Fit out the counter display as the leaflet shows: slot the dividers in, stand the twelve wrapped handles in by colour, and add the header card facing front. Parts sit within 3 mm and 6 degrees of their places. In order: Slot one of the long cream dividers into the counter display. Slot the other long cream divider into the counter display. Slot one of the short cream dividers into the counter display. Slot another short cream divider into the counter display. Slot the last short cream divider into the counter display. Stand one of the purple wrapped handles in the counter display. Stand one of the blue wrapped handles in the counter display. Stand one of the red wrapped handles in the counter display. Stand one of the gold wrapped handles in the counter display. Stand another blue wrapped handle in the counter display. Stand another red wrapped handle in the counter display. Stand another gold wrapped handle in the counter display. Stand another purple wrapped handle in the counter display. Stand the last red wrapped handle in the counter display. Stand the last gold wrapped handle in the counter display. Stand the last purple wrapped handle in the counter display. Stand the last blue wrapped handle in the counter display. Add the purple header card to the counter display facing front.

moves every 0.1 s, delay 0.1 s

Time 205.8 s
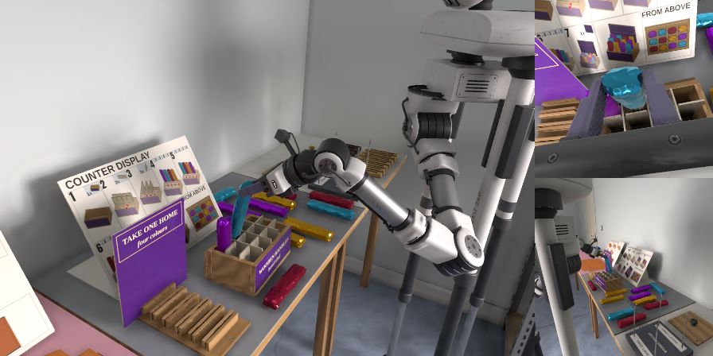C524 R490599460424552539546500589038e608621432

R500501500498500497500
R492504503496500492500
R486509507494500488500
R482516511492500487500
R483520512492499490500
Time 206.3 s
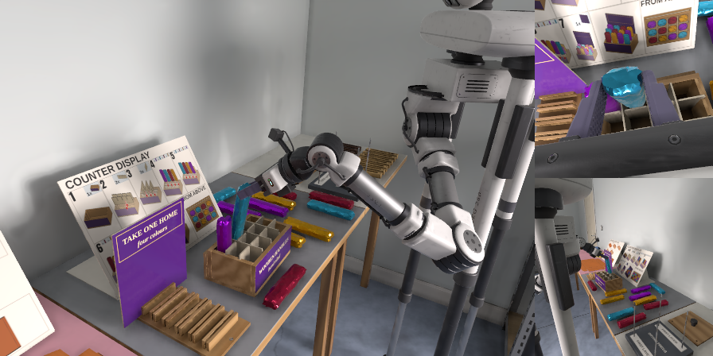C524 R487602462431563535546500589038e601613427

R489514509495500494500
hold
hold
hold
R500500500
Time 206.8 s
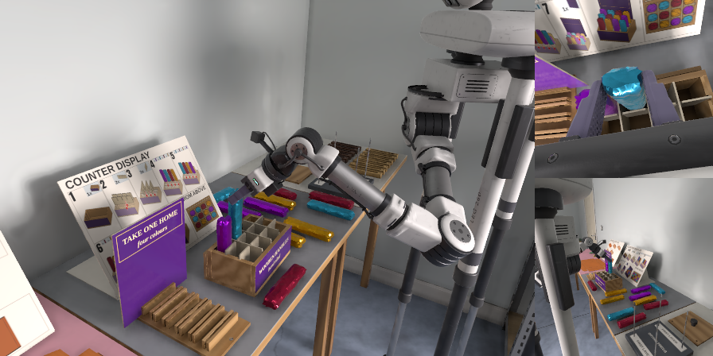C524 R483606464436570531546502589038e597610426

R500503500
R499514501499499500500
R498526502498499499500
R498530500
R500525498500500499500
